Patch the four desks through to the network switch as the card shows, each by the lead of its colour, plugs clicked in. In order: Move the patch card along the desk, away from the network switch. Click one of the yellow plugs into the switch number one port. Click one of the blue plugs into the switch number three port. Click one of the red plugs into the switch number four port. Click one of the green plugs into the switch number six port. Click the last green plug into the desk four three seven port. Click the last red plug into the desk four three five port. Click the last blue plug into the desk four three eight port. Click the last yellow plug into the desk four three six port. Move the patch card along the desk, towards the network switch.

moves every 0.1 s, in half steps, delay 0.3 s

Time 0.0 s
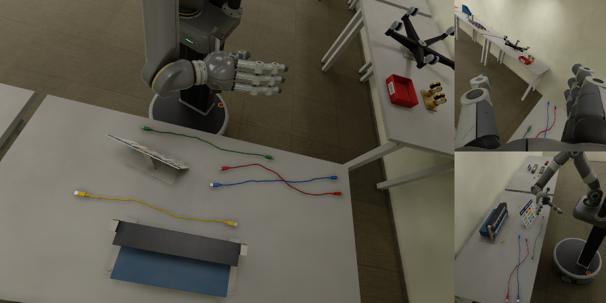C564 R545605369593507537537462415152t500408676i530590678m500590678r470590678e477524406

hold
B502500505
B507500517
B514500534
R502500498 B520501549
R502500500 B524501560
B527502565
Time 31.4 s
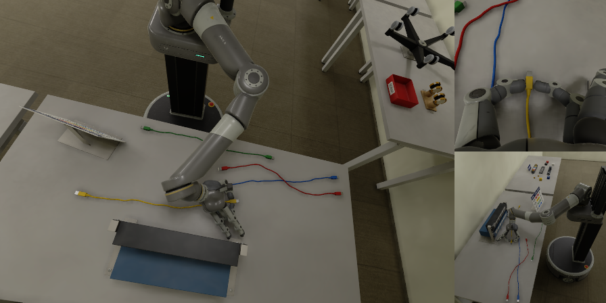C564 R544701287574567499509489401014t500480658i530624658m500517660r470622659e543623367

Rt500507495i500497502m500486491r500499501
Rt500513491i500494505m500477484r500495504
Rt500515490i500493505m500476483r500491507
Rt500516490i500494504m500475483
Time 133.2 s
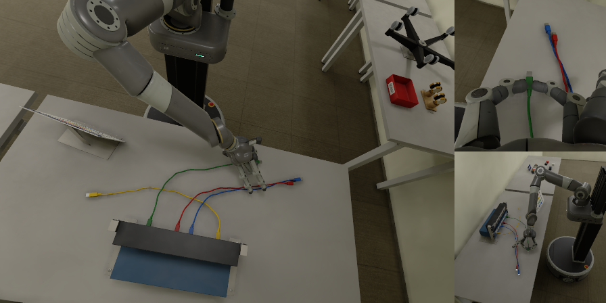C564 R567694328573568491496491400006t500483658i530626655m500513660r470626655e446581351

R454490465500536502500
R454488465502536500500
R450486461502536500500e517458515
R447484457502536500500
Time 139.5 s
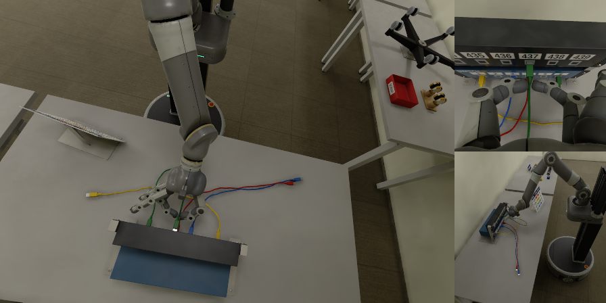C564 R494669269485569429402500521004t500484658i530625656m500512660r470625656e477540366

R497502490t500504497i500497503m500493496r500497503
R497500488i500495504r500495504
R497498486i500494505m500492497r500494505
R495500482i500495504m500491496
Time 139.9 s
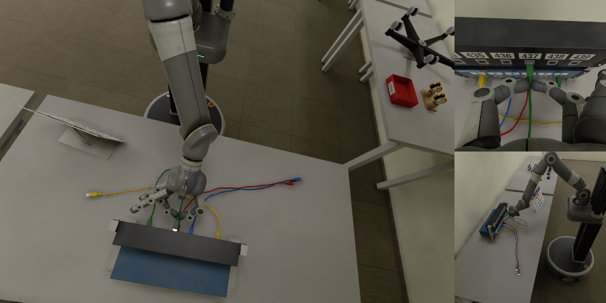C564 R494669269485569429402500521002t500486659i530625656m500511661r470625656e477540366

R495500480t500505498i500495504m500490496r500495504
R495500482t500505497i500495504m500489495r500495504
R493500480
R493502478t500506498i500496503m500488494r500496503
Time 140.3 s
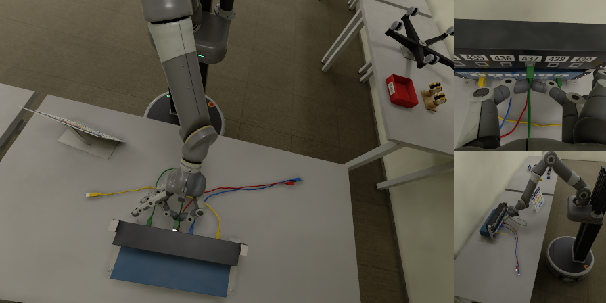C564 R494669267485569429402500521002t500486658i530620661m500511661r470620661e477540365

R493502478t500507497m500487493r500497502
Ri500497502m500486493r500497502
R493500478
Rt500508497i500497502m500484492r500497502
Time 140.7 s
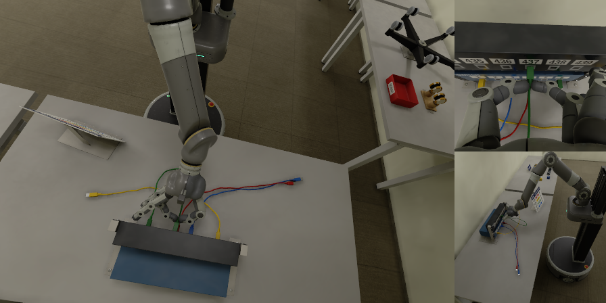C564 R494669266485569430402500521002t500486657i530615665m500511661r470615665e478541365

hold
Rt500509497i500497502m500483492r500497502
Ri500497502m500482491r500497502
R493500480
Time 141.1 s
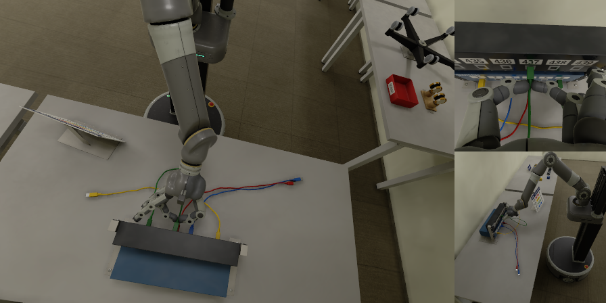C564 R494669266485569430402500520002t500486656i530612667m500512660r470612667e477541365

R493500488t500510496i500497502m500481490r500497502
R496500496
R498502502t500511495i500497501m500480489r500497502
R498502506t500512494i500497501m500479487r500497501
R498502506
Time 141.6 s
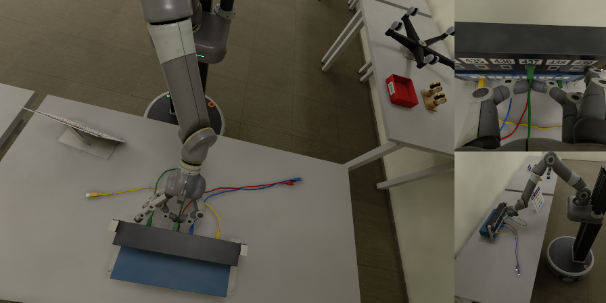C564 R493669266485569429402500520002t500486657i530608669m500511661r470608669e477541365

Ri500498501m500479486r500498501
Rt500514492m500478485r500498501
Ri500498502
Rr500498501
R500502504t500508494i500504498m500485489r500505498
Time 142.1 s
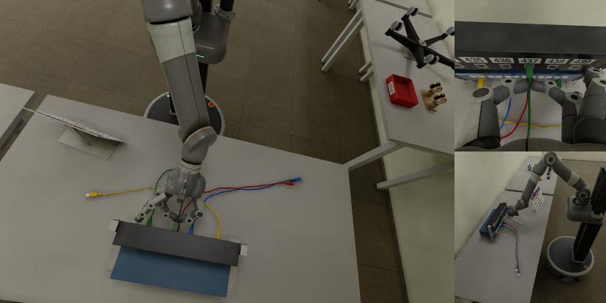C564 R493669266485569429402500521001t500486658i530604671m500510661r470604671e477540365

Rt500498497i500514490m500500495r500515491
R500500504t500491500i500516489m500510498r500519487
R502498506t500490500i500516489m500513499
Rt500491501i500510492m500512502r500510492
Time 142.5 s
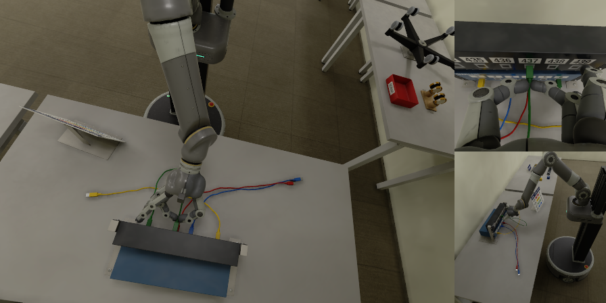C564 R493669267485569429402499521001t500486658i530603672m500510662r470604672e477540366

R502496502t500496500i500506495m500505501
R502488506
R507478512500496500500
R521470521500488500500
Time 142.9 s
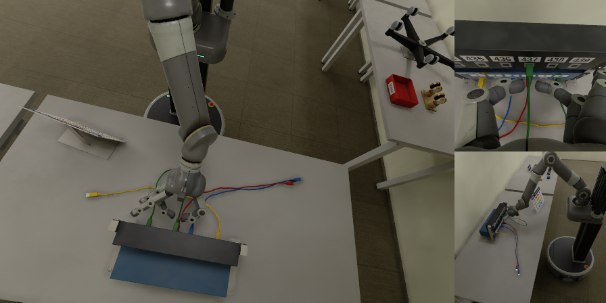C564 R493669267485569429402500521017t500478658i530620661m500519659r470621660e478540366

R534468528500480500500
R544472531500472500500
R554480533500466500500
R556486531500464500500
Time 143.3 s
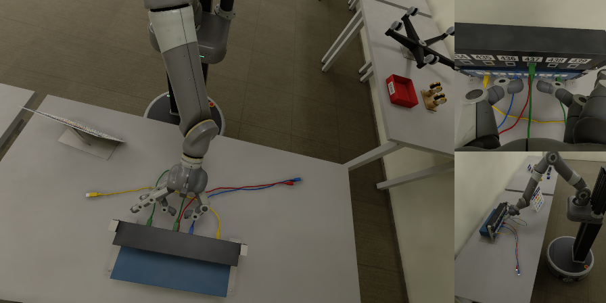C564 R496664270488569429401500517023t500476657i530625657m500522660r470624658e477536369

R558490531500464498500
R558492531500464498500
R558494529500462500500
R562498526500462500500
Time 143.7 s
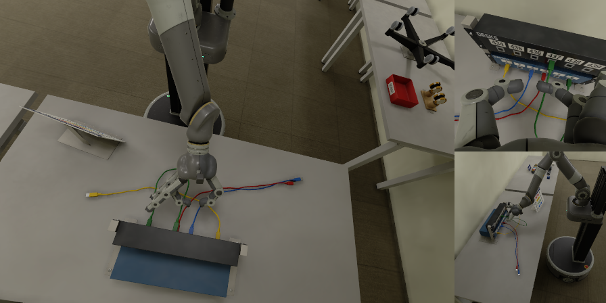C564 R507659277504569428400499493023t500476658i530625657m500522660r470623658e473531375

R566502526500462498500
R568504524500462498500
R570504524500462498500
R573508522500464498500
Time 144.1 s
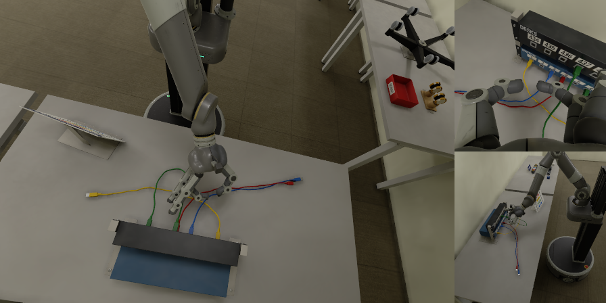C564 R521658284524569432406499466023t500476658i530625657m500522660r470623658e467531376

R577514521500464498500
R583520519500462498500
R587522517500462498500
R591528517498462498500
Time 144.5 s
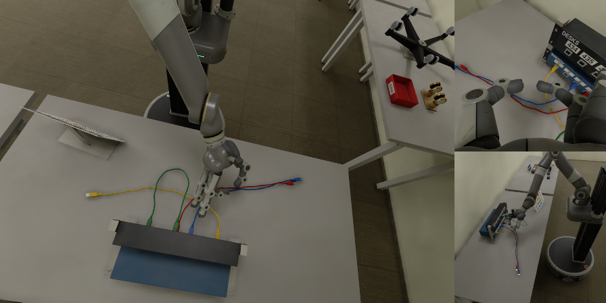C564 R537659290542569441419499441023t500476658i530625657m500522660r470623658e461536373

R591532519498464498500
R587538521500464498500
R584540523500462498500
R579544521500464500500
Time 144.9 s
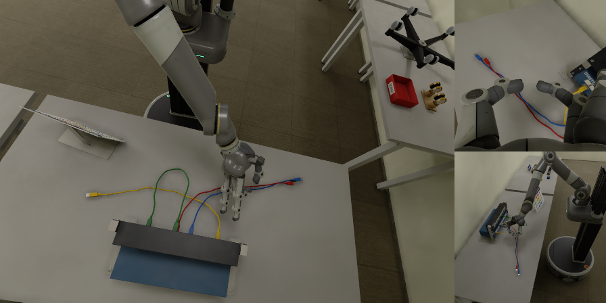C564 R554663294556568453437499422023t500476658i530625657m500522660r470623658e459546364

R580546523500464500500
R578548525500464498500
R570550524500466498500
R562546524500468498500
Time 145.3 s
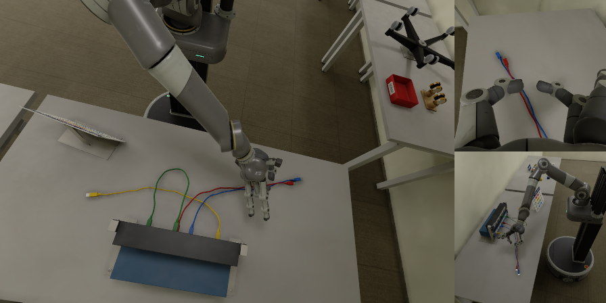C564 R575673300568568473464498407023t500476658i530625657m500522660r470623658e462562353

R553540521500472498500
R541530518500480498500
R529522512500486500500
R516512507500492500500
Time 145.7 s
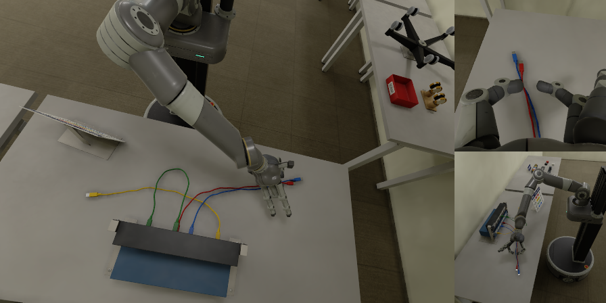C564 R591684306574567492490499400023t500476658i530625657m500522660r470623658e467581346

hold
hold
hold
R518504505500498500500t500497500m500503500
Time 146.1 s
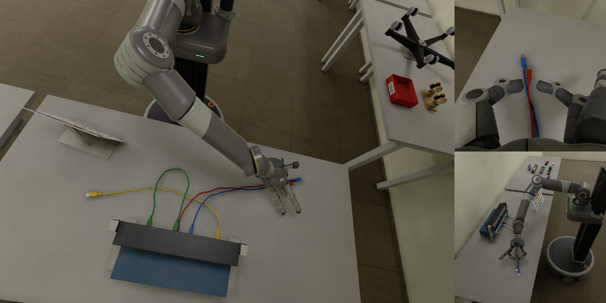C564 R599689309574567501503499400023t500476658i530625657m500522660r470623658e471590343

R537512508500496500500
R553518511500496500500
R559518513500494500500
R561520514502494500500
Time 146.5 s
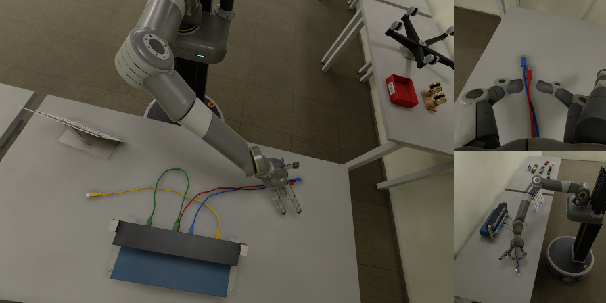C564 R600689309574567502503499400023t500476657i530625657m500522660r470623658e472591343

R561524512502496500500
R549528511500496500500
R533528508
R518526503
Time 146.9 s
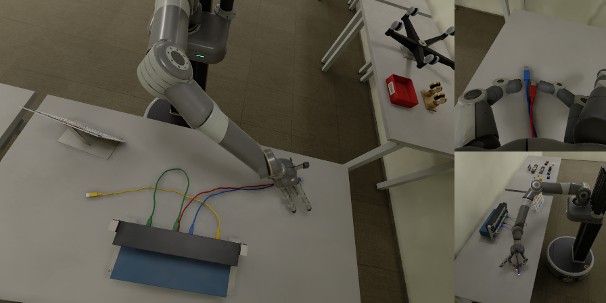C564 R611693312574567505507499400028t500473657i530625657m500525660r470623658e484596342

R510522501500500500500r500501499
R506520502r500501499
Rr500501499
hold
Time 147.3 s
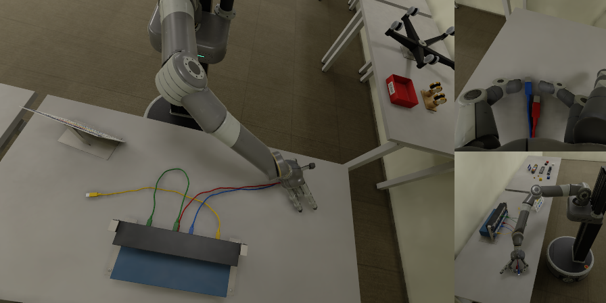C564 R620699314574567506509499400028t500473657i530625657m500525660r470626656e492601343

hold
R498508504502496498500
R497508514494494498500r500499501
R496504528496490498500r500498501
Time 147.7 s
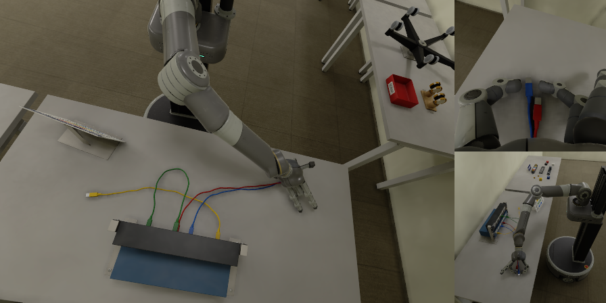C564 R621700315574567503509496400029t500473657i530625657m500525660r470628654e493600343

R492500541500486498500
R489500543502484498500
R489500543502482500500r500498502
R490500539502484500500r500500499
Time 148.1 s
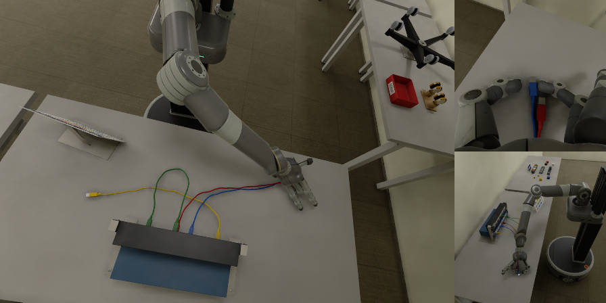C564 R621701317574567503512491401029t500473657i530625657m500525660r470627655e492600343

R494500530504488500500
R497502518r500502497
Rr500501498
R500502502502498500500r500502497
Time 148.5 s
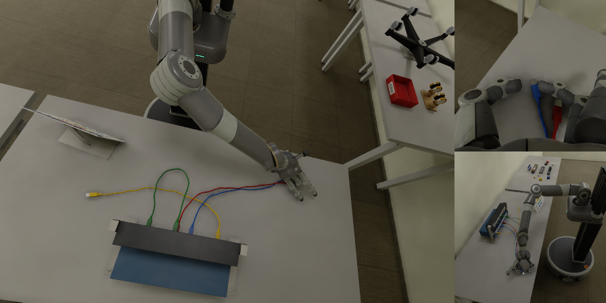C564 R618701326574567511524490403029t500473657i530625657m500525660r470624658e488601342

Rr500503496
R500502502r500504495
R500500502t500503500m500497500r500502497
R500486498t500503499i500498501m500495498r500500499
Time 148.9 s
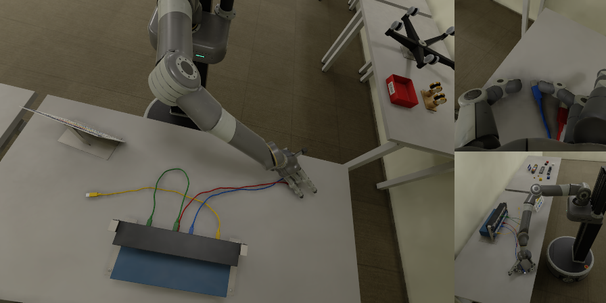C564 R618701329573567513527490404029t500473657i530625657m500525660r470623658e487601342

R498470492502502502500t500507497i500493506m500488495r500497503
R487464477504506502500t500511495i500493506m500483491r500495504
R472466464504512500500t500510496i500492506m500487494r500493505
R455474451506518500500t500497503i500505496m500508505r500506495
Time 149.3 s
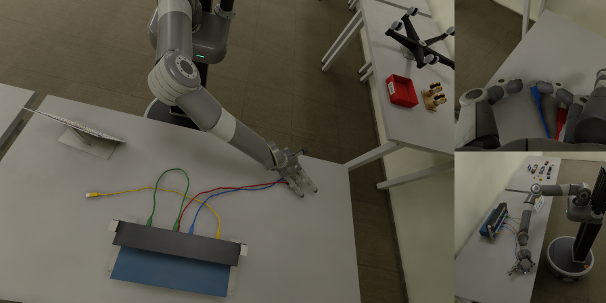C564 R618699328573567514527491404024t500475657i530623658m500522659r470621660e487600342

R447480447506522500500t500494504
R449486449506522500500
R455490457506518502500
R466494464504514502500
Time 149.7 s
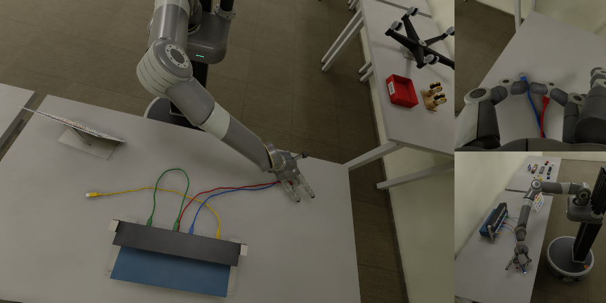C564 R610692319574567508516494401009t500481655i530620661m500514656r470619662e482594342

R476494473502510500500
R487496487500506500500
hold
R500500500500500500500
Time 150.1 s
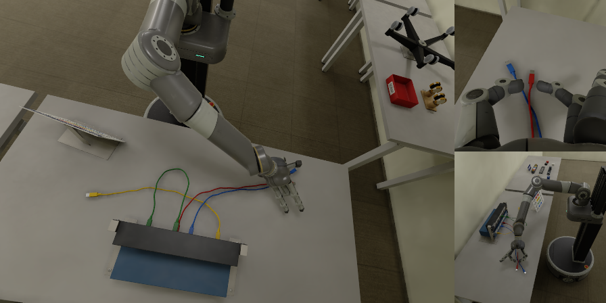C564 R602691311574567502504498400022t500477658i530625657m500522660r470623658e475590343

hold
R502502500
R516514503494504500500
R528530502490506501500
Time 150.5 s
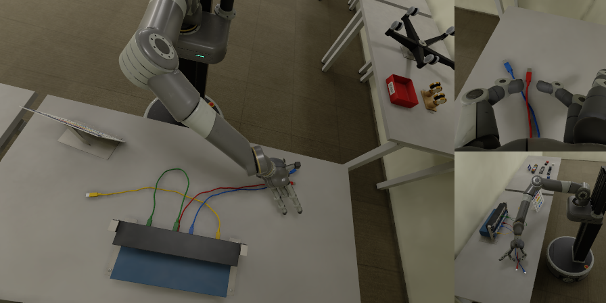C564 R601690309574567500501498400022t500476658i530625657m500522660r470623658e474589343

R532538504488506501500
R526540502490506499500
R516534501
R508526500498502500500
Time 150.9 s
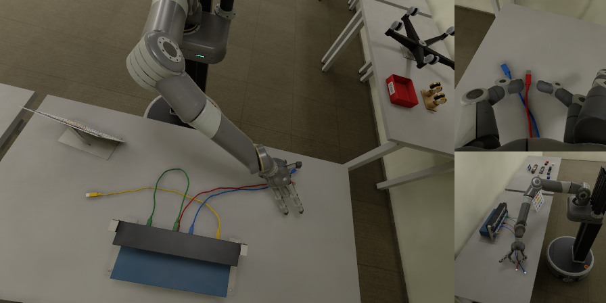C564 R605695309574567495499493400022t500476658i530625657m500522660r470623658e478590343

R502514500
hold
Rr500499501
R500502500
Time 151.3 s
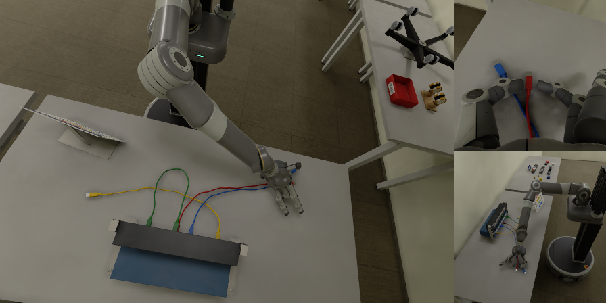C564 R608701309574566490496490401022t500476658i530625657m500522660r470624658e483595342

Rt500506500m500496500r500501499
Rt500505500m500495500
Rm500495500
R500502500t500503500m500495500
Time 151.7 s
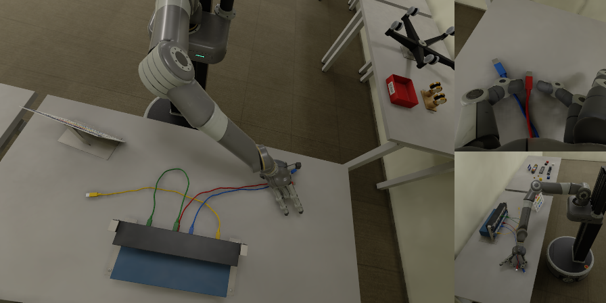C564 R608701309574566490496489401022t500476657i530625657m500522660r470624658e483595342

Rt500503500m500495500
Rm500495500
Rt500499500m500499499
Rt500506497i500498502m500489494r500499501
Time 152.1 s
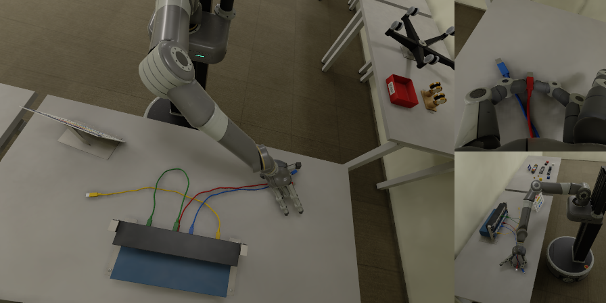C564 R608701309574566490496489401012t500481658i530625657m500516660r470624658e483595342

Rt500512493i500495505m500480487r500495504
Rt500517490i500491508m500474483r500491507
Ri500491507r500491507
Ri500492506
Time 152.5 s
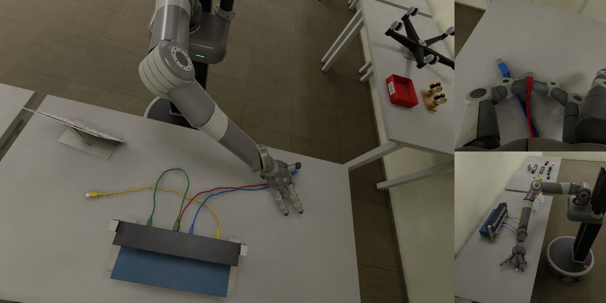C564 R608701309574566490496489401008t500482658i530624658m500513659r470624658e483595342

Rt500517490i500492506m500474483r500492506
Ri500492505
Ri500492505
hold
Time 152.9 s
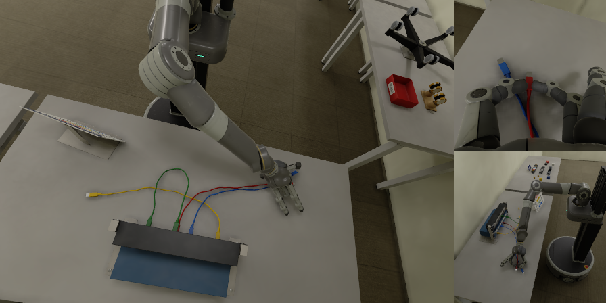C564 R608701309574566489496488401007t500483658i530614666m500512660r470621660e483594342

Rt500518489i500494503m500473482r500492506
Ri500509494r500506494
Ri500515490r500512489
Rr500512489
Ri500512490m500473481
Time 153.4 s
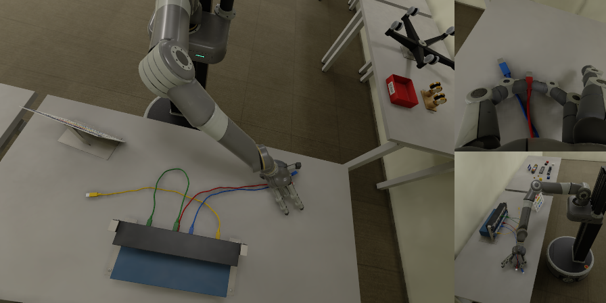C564 R608701309574566489496488401006t500483658i530605671m500512660r470620661e483594342

Rr500499501
Ri500505495r500496504
Ri500506495r500495505
hold
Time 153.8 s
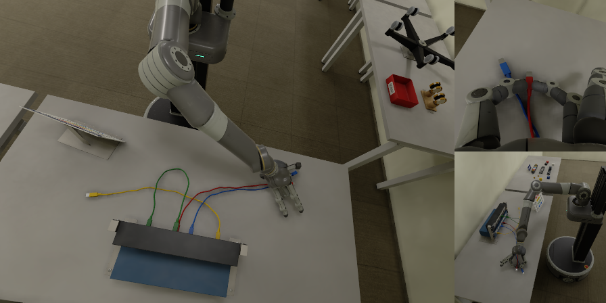C564 R608701309574566490496489401006t500483658i530620662m500513661r470631650e483595342

hold
hold
R494488504500504500500
R488472505500510500500
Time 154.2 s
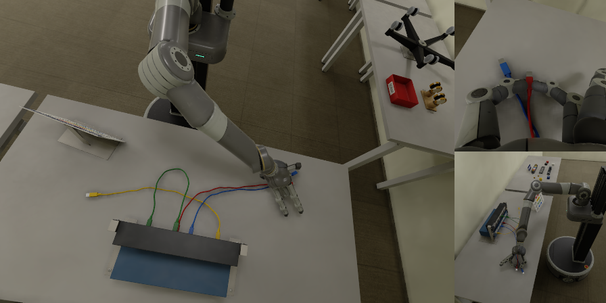C564 R608701309574566490496490401006t500483658i530623659m500513661r470627655e483595342

R478464503500518500500
R468470504502524500500
R460476504502530500500
R454480505502534500500e519424521
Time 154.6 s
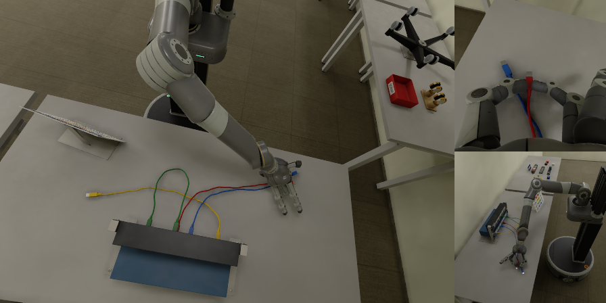C564 R606697310574566486491490401006t500483659i530624658m500512661r470626655e483590343

R450480505502536500500e523428523
R450482503500538500500e519438523
R444482497500538502500
R441478491502538500500
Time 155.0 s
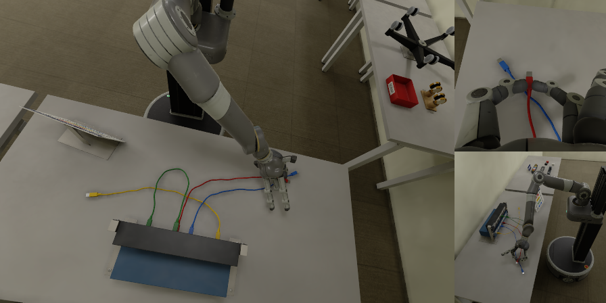C564 R597692310569566470468491406006t500483659i530624657m500512661r470626655e484575346

R439472484502538500500
R436470476502538500500
R434466472500538500500
R430464466500538500500
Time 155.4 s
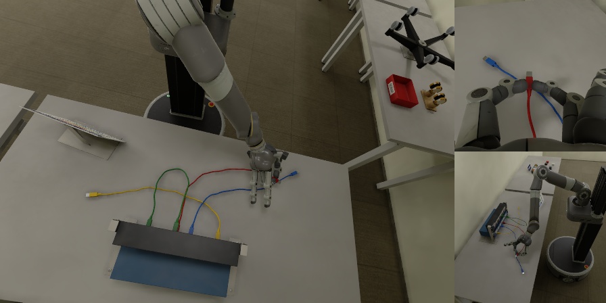C564 R583687308558566452442493419006t500483659i530624657m500512661r470626655e486563351

R428462460500538500500
R425458456502538500500
R423456452502536500500
R423454448500536500500
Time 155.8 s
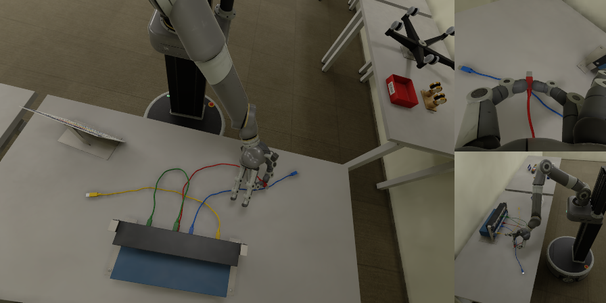C564 R568680301542567438421494439006t500483659i530624657m500512661r470626655e486553356

R423454446500538500500
R423454446500538500500
R423454446500538500500
R421456447502538500500
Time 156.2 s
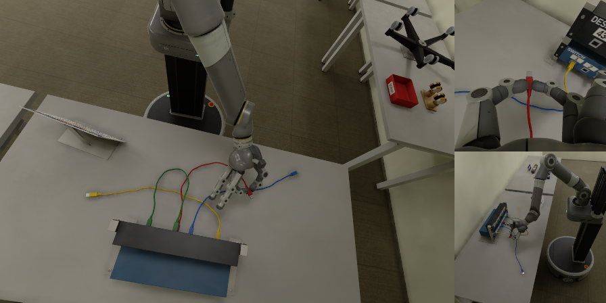C564 R552671292526567430408495460006t500483659i530624657m500512661r470626655e485543363

R423460446502538500500
R427468450500538500500
R437488458500536498500
R450510467500532498500e505520480
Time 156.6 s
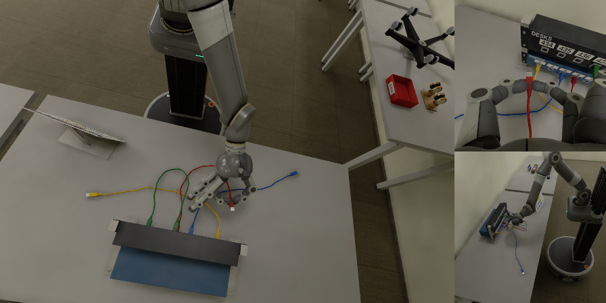C564 R534661279506567426401496488006t500483659i530624657m500512661r470626655e487535370

R468534472500522498500
R486548473500512498500
R494540472
R497524476498502500500
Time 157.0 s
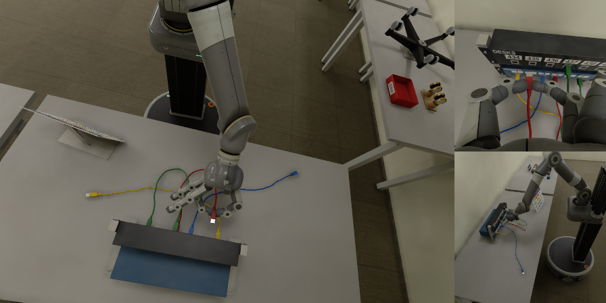C564 R519659269486568428401498517006t500483659i530624657m500512661r470626655e489536370

R495510486
R498502496500500500500
R500498500
hold
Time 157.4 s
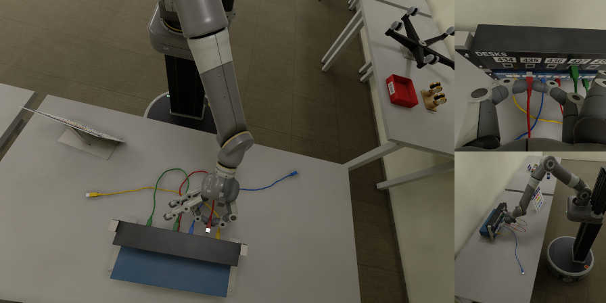C564 R518667264484568428402499521006t500483659i530624657m500512661r470626655e490544363

hold
R500498496
R498494492
R495496490
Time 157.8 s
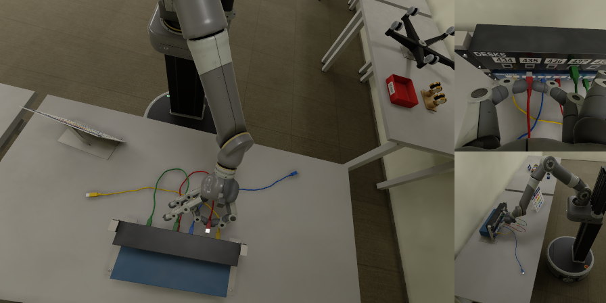C564 R517667264484568428402499521006t500483659i530624657m500512661r470626655e490544363

R495498490
R498500492
R500500492
R498500492
